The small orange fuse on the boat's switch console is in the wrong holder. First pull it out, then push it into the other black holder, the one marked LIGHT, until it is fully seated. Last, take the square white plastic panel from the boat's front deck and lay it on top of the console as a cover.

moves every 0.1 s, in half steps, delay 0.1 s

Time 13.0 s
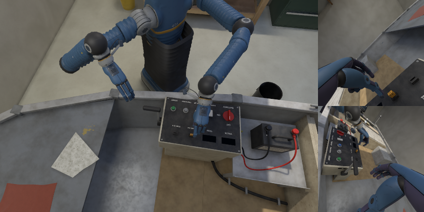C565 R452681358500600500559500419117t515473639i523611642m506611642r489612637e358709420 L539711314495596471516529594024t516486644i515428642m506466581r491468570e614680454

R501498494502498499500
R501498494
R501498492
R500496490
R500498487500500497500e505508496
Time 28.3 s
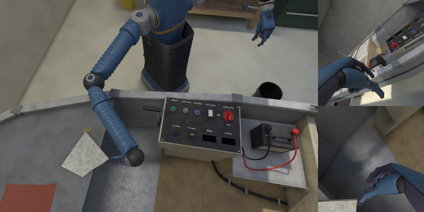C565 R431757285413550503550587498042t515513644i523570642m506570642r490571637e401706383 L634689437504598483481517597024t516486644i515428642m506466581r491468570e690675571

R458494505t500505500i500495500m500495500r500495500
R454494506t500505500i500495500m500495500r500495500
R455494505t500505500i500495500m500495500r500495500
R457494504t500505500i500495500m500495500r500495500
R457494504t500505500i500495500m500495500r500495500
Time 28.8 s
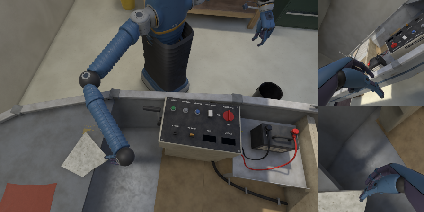C565 R419757285413550503550587498025t515522644i523562642m506561642r490562637e394706387 L634689437504598483481517597024t516486644i515428642m506466581r491468570e690675571

R460496504t500505500i500495500m500495500r500495500
R468496505t500505500i500495500m500495500r500495500
R483494504t500505500i500495500m500495500r500495500
R494494502t500504500i500495500m500495500r500495500
Rt500504500i500495500m500495500r500500499
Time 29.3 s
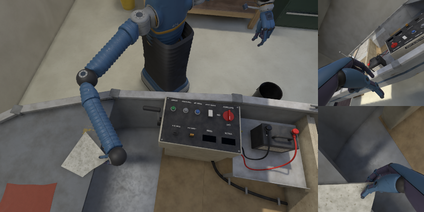C565 R412757286413550503550587499012t515529644i523555642m506555642r490556638e390706390 L633689437504598483481517597024t516486644i515428642m506466581r491468570e690675571

Rt500504499i500494500m500495500
Rt500499500i500499500m500499500r500499500
Rt500508500i499495498m500498498r500499500
Rt501518499i498491495m500495497
Rt501526497i497487494m500493496r500497499
Rt502524497
Rt502524497i497486494m500491496
Rr500496499
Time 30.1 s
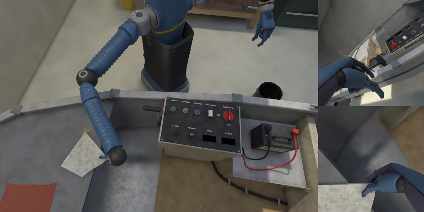C565 R412757286413549503549587498004t515533644i523551642m506552642r489555637e390706390 L634689437504598483481517597024t516486644i515428642m506466581r491468570e690675571

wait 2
R500492503500500500500
R503482503501500507500
R504470502504500515500
R504460502508500522500
R504454502509500527500e538488477
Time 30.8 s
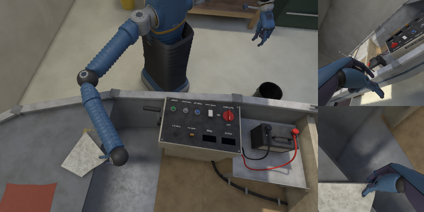C565 R412754286410544503544590500003t515533644i523551642m506551642r489553637e392706388 L634689437504598483481517597024t516486644i515428642m506466581r491468570e690675571

R504456502507500525500
R503462503505500522500t502522496i497484492
R503476503504498515500
R503488503
R500494503500500503500
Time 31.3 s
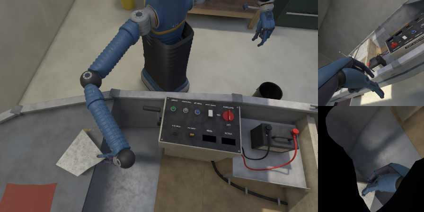C565 R412744286404527505527596506003t516534644i523552643m506551642r489552637e398703385 L634689437504598483481517597024t516486644i515428642m506466581r491468570e690675571

hold
R503492503
R514484504500492503500
R526474507500482503500
R540462511500472503500
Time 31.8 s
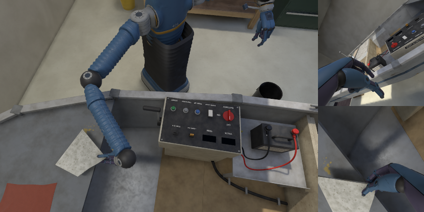C565 R413743286403526503526596506003t516534644i523552643m506551642r489552637e398703385 L634689437504598483481517597024t516486644i515428642m506466581r491468570e690676571

R548454512500466503500
R551452513501462502500
R550452511501462502500
R550452511500464503500
R554452510500464503500
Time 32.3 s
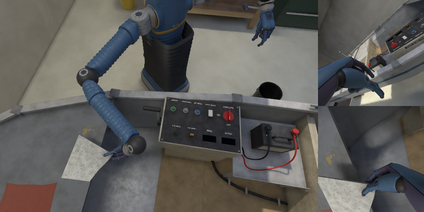C565 R425733286407526473523596514003t516534644i523552643m506551642r489552637e393701388 L634689437504598483481517597024t516486644i515428642m506466581r491468570e690676571

R562454509500464503500e500486503
R569454509498464501500e507484497 Le501502494
R582458509500466500500e518484488
R593470507501470502500 Le502510493
R605468503500476503500e549492471 Le500494497
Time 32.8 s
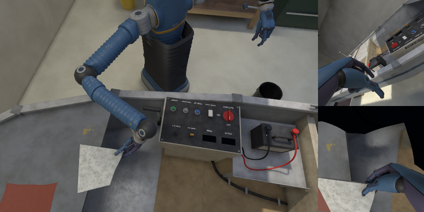C565 R444723287421526444517596521003t516534644i523552643m506551642r489552637e393697388 L633689437504598483481517597024t516486644i515428642m506466581r491468570e690676571

R605472503498484501500e559494468
R603496504500488503500e566504464
R608490500498490501500e572496465
R609488502498492501500e576494467
R608484500498492501500e580492469
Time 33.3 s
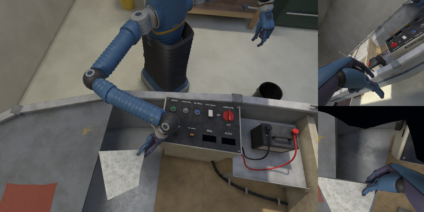C565 R473719286431526432513596524003t516535644i523553643m506551642r489552637e408695380 L633690437503599483481517597024t516486644i515428642m506466581r491468570e690677570

R605490503497490503500e581494470
R606496504498492501500e585496472
R609494505498492501500e590496474
R610488506497492500500e592490477
R607494511
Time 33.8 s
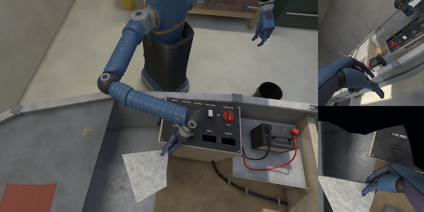C565 R502717286437526427511596525003t516535644i523553643m506551642r489552637e429692373 L634689437504598483481517597024t516486644i515428642m506466581r491468570e690675571

R606492517498496501500
R608494519498496501500t501521497i496482492r500499500
R606494520
R607494524497498503500e599496495
R605496528e601492498
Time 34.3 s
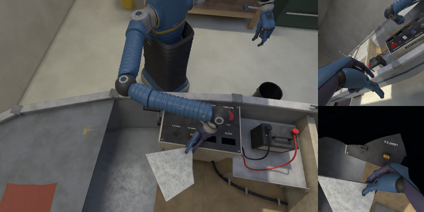C565 R534717290439526425510596525003t516535644i522553643m506551642r489552637e458691369 L634689437504598483481517597024t516486644i515428642m506466581r491468570e690675571

R605496531498500501500e603478504
R603494532e603472510
R603496535497502500500e608476513
R600500538497504500500e609480517
R599500541498506501500e608492523
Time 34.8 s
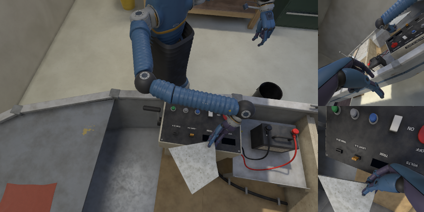C565 R560717297439525425510597524003t516535645i522553643m506551642r489552637e479685370 L634689437504598483481518597024t516486644i515428642m506466581r491468570e690675571

R599500543500506500500e611486529
R598502545500506500500e613484535
R598496545497506500500e618496538
R596498546497506500500e619508543
R596504546498506501500e623518550
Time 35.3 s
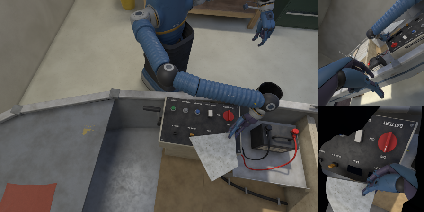C565 R587718308434525429512597523003t516535645i522553643m506551642r489552637e507681378 L634689437503598483481517597024t516486644i515428642m506466581r491468570e690675571

R595504544498506501500e626522558
R595504544498506501500e626526568
R583510539498506501500e617528572
R565524533498504501500
R533532519
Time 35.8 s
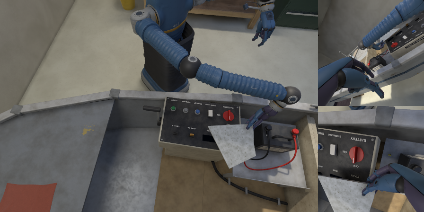C565 R613721320429525434513596523003t516535645i522553643m506551642r489552637e536685393 L634689437503598483481517597024t516486644i515428642m506466581r491468570e690675570

R508530507
R494518499
hold
hold
hold
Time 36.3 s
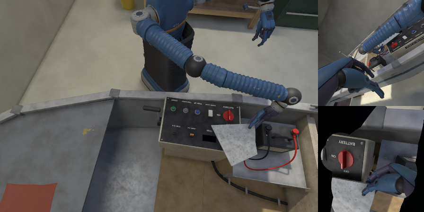C565 R618728322429525434513597523003t516535645i522553643m506551642r489552637e542689396 L634689437504598483481517597024t516486644i515428642m506466581r491468570e690675570

R497496503
hold
R493498501
R490498500
R490498500
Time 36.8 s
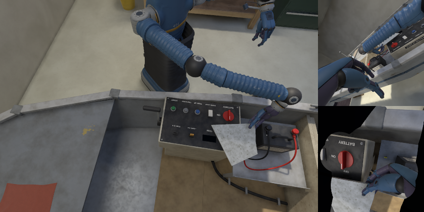C565 R618728322429525434513597523003t516535645i522553643m506551642r489552637e542689396 L634689437503598483481517597024t516486644i515428642m506466581r491468570e690675570

hold
R496496501t500521496r500500501
hold
hold
R496502501501502502500t501521497m499491496r500496498
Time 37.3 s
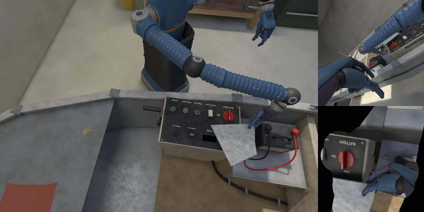C565 R617728322429525434513597523003t515535644i522553643m506551642r489552638e541689396 L634689437503598483481518597024t516486644i515428642m506466581r491468570e690675570

R495512504505504506500
R497520505506502508500
R499522506503500507500
R497520503502500506500
R494518502
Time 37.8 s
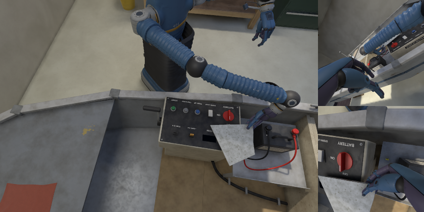C565 R617732323427525436510596526003t515535644i522553643m506551642r489551637e545693398 L634689437503598483481517597024t516486644i515428642m506466581r491468570e690675570

R494514502
R494510502
R497506503
hold
hold
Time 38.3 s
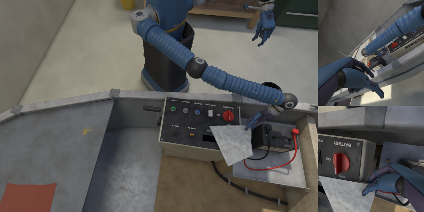C565 R617737323427525437509596527002t515535644i522553643m506551642r489550637e545696398 L634689437503598483481518597024t516486644i515428642m506466581r491468570e690675570

hold
Ri498482491r500499500
Rt501520497m500492496
R494498502500502500500t500510499i499491496m500496498
Rt500501500i499501500m499500500r500499499
R497496503500500500500t499500500m500501500r500500499
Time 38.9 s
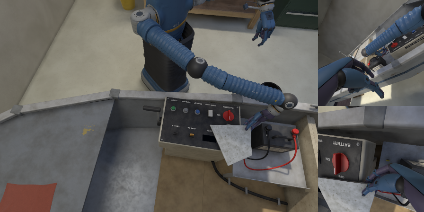C565 R617737323427525437509596527003t515534644i524552643m506551642r489551638e545696398 L634689437503598483481518597024t516486644i515428642m506466581r491468570e690675570

R497496503t499500500i499501500m500501500r500501500
Rt499500500i499501500m500501500r500502500
Rt500499500i499501500m500501500r500502500
Rt500495501i499505500m500506500r500506500
Rt500489500i500507499m500509499r500509500
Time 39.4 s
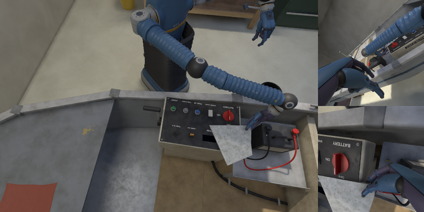C565 R617737323427525437509596527008t515532645i522556643m506553643r489553637e546696399 L634689437503598483481518597024t516486644i515428642m506466581r491468570e690675570

Rt500485499i500509499m500511499r500512500
Rt500488499i501507499m500509499r500510500
Rt500494500m500505500
Rt500498500
hold
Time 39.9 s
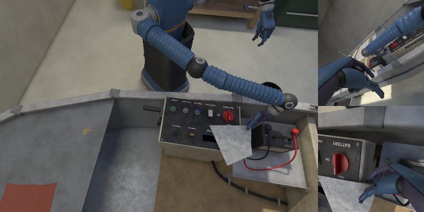C565 R617737323427525437509596527035t515516645i523566642m506566642r489567637e546696399 L634689437503598483481518597024t516486644i515428642m506466581r491468570e690675570

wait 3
R498496494500494497500
R502494483502482493500
R503492469505472491500
R506492457507464487500e475490482
R511492453509458485500e468490480
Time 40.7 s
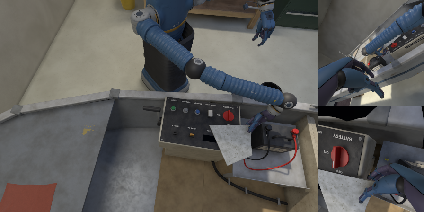C565 R619737319435529429509595530035t515517644i523566642m506566642r489567637e542694395 L634689437503598483481518597024t516486644i515428642m506466581r491468570e690675570

R509490451509456485500e463494476
R509494451507456487500e461500477
R510492448506456485500
R508484452513462484500
R500474459524470486500
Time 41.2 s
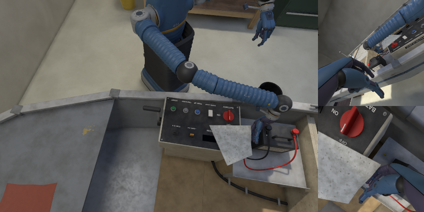C565 R625736304472541413507591540035t515517644i523566642m506566642r489567637e529691387 L634689437503598483481518597024t516486644i515428642m506466581r491468570e690675570

R490468472530482489500
R477470488527492491500
R466480499519498495500
R454488504
R452496508
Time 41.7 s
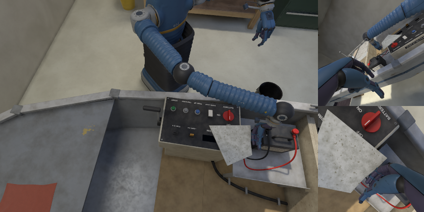C565 R623732298489561421508579560035t515517644i523566642m506566642r489567637e524690385 L634689437503598483481518597024t516486644i515428642m506466581r491468570e690675570

R451496509
R451496509
R451496509e454500481
R455498508
R459496507i500501501
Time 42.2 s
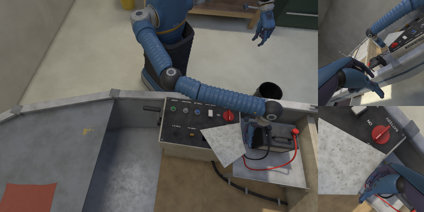C565 R610731300489561422508579561035t515517644i523566642m506566642r489567637e507689377 L634689437503598483481518597024t516486644i515428642m506466581r491468570e690675571

R477490503
R499484498
R512462496i501502500m501502501
R514434499i501500500 L498496501
R508416514500498500500i500499499
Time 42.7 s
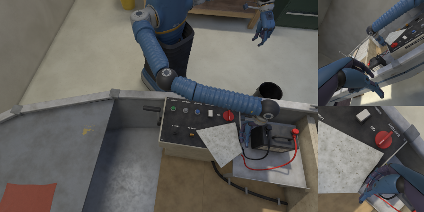C565 R607728300489562422508579561036t515516644i523567643m506566642r489567637e504688376 L634689437503598483481517597024t516486644i515428642m506466581r491468570e690675571

R501412533500496500500e510462510 L497496503
R496420555500492500500e490460503
R493438575500490500500 L494496499
R492448586500488500500
R493458590500488500500
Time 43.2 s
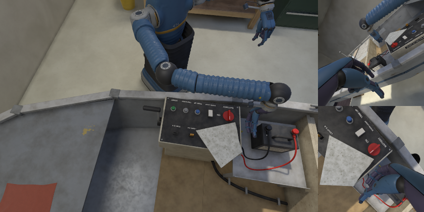C565 R608707311493561421505579561035t515516644i523566642m506567642r489567637e501677377 L634689437503598483481518597024t516486644i515428642m506466581r491468570e690675571

R495456586500488500500
R496458581500488500500e487482500
R494466566501492502500e494486502 L497496503
R494476546503496500500e501494502
R497486525502498499500e504498502
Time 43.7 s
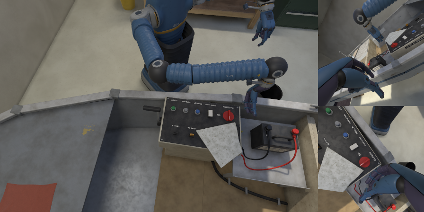C565 R608697333501561421498579561035t515516644i523566642m506567642r489567637e494672376 L634689437503598483481518597024t516486644i515428642m506466581r491468570e690675571

R496492508500498500500
hold
hold
hold
hold
L497496500
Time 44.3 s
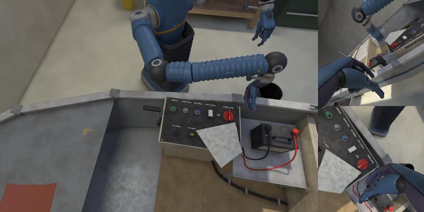C565 R608696336503561421497579561035t515516644i523566642m506567642r489567637e493671376 L634689437503598483481518597024t516486644i515428642m506466581r491468570e690675571

R500496500
hold
hold
hold
hold
hold
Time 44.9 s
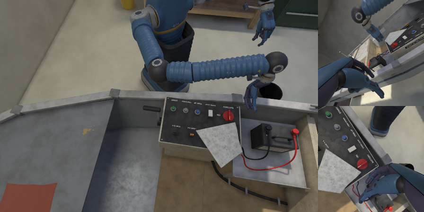C565 R608696336502561421497579561035t515516644i523566642m506567642r489567637e494671376 L634689437503598483481518597024t516486644i515428642m506466581r491468570e690675571

hold
hold
hold
hold
hold
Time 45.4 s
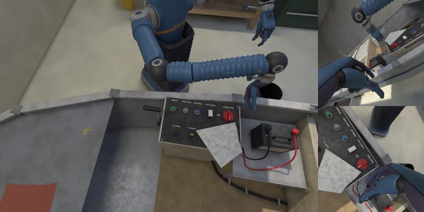C565 R608696336502561421497579561035t515516644i523566642m506567642r489567637e494671376 L634689437503598483481518597024t516486644i515428642m506466581r491468570e690675571

done
